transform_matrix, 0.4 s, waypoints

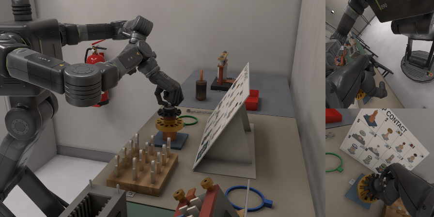R 526 -89 1037, 0 0 -100, 98 -21 0, 1, tips 11 34 107, 19 57 108, 6 44 64, -10 41 57, -22 41 52. L 342 81 1102, 0 0 -100, 51 86 0, 29, tips 16 -16 107, 16 -78 108, 6 -43 74, -10 -40 66, -21 -39 59. Base. Camera 554 -1136 1430, -5 93 -36, 100 5 -1
right matrix: 0.207 0.978 0.001 0.526 0.978 -0.207 0.003 -0.089 0.003 0.001 -1.000 1.037; gripper: 0.001; thumb: 0.011 0.034 0.107; index: 0.019 0.057 0.108; middle: 0.006 0.044 0.064; ring: -0.010 0.041 0.057; little: -0.022 0.041 0.052
left matrix: -0.859 0.513 0.002 0.342 0.513 0.859 0.001 0.081 -0.001 0.001 -1.000 1.102; gripper: 0.029; thumb: 0.016 -0.016 0.107; index: 0.016 -0.078 0.108; middle: 0.006 -0.043 0.074; ring: -0.010 -0.040 0.066; little: -0.021 -0.039 0.059
base: 0.000 0.000 0.000

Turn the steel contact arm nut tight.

right matrix: 0.272 0.962 -0.004 0.525 0.962 -0.272 -0.002 -0.093 -0.003 -0.003 -1.000 1.036; gripper: 0.000; thumb: 0.013 0.036 0.106; index: 0.019 0.055 0.107; ring: -0.010 0.042 0.057
left matrix: -0.859 0.513 0.000 0.342 0.513 0.859 0.002 0.081 0.001 0.002 -1.000 1.102; gripper: 0.030; middle: 0.006 -0.043 0.073; little: -0.021 -0.039 0.060
